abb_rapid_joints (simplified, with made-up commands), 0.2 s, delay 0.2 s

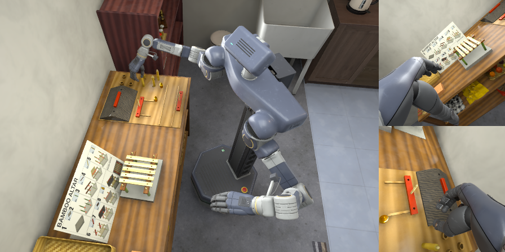R joints 91 63 -63 73 83 -80 -48, 415 -545 178, 0 1 -100, 94 34 0, 21, tips 15 29 125, 23 65 126, 6 65 125, -10 40 66, -21 39 59. L joints 100 70 -38 101 113 -104 -31, 312 408 395, 19 -15 -97, -77 60 -24, 96, tips 15 12 123, 21 -106 124, 4 -106 125, -13 -107 122, -28 -104 102. Torso joints 623. Base. Camera 550 594 1374, -20 -49 -85, -92 38 0
T_ROB_R: MoveAbsJ [91.5,62.6,-62.7,73.3,82.8,-80.3,-48.1], v10, fine, tool0;
T_ROB_R: g_MoveTo 21.1;
T_ROB_R: Set_thumb [14.7,28.8,124.9];
T_ROB_R: Set_index [23.4,64.8,125.8];
T_ROB_R: Set_middle [6.0,65.0,125.4];
T_ROB_R: Set_ring [-9.8,40.3,66.1];
T_ROB_R: Set_little [-21.5,39.3,59.2];
T_ROB_L: MoveAbsJ [100.2,70.4,-38.0,100.7,113.2,-103.5,-31.3], v10, fine, tool0;
T_ROB_L: g_MoveTo 96.0;
T_ROB_L: Set_thumb [15.1,12.0,123.1];
T_ROB_L: Set_index [21.1,-105.7,124.2];
T_ROB_L: Set_middle [4.0,-106.2,125.3];
T_ROB_L: Set_ring [-12.5,-106.9,121.5];
T_ROB_L: Set_little [-28.1,-104.4,102.2];
Set_torso [622.8];
Set_base [0.0,0.0,0.0];

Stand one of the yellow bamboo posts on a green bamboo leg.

T_ROB_R: MoveAbsJ [91.1,63.3,-61.1,58.4,83.6,-78.1,-59.3], v300, fine, tool0;
T_ROB_R: g_MoveTo 21.0;
T_ROB_R: Set_thumb [14.5,28.1,124.9];
T_ROB_R: Set_index [23.5,65.2,125.9];
T_ROB_R: Set_middle [6.0,64.9,125.5];
T_ROB_R: Set_ring [-9.8,40.4,65.9];
T_ROB_R: Set_little [-21.3,39.3,59.2];
T_ROB_L: MoveAbsJ [100.1,70.4,-38.1,100.7,113.1,-103.5,-31.4], v10, fine, tool0;
